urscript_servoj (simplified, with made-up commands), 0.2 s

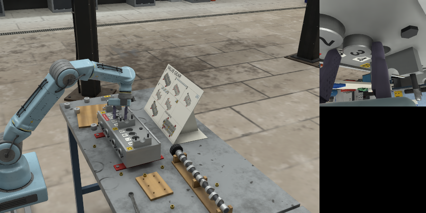R joints 9 36 24 80 -61 101 109, 593 -5 128, -19 -32 -93, 87 -50 0, 42. Torso joints 437. Base. Camera 71 -1447 922, 40 81 -43, 90 -44 1
servoj([0.1543, 0.6302, 0.4233, 1.3902, -1.0693, 1.7683, 1.9097])
rq_move(107)
set_torso([0.437])
set_base([0.000, 0.000, 0.0000])

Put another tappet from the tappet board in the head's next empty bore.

servoj([0.1375, 0.6133, 0.4080, 1.3457, -1.0826, 1.8359, 1.8522])
rq_move(120)
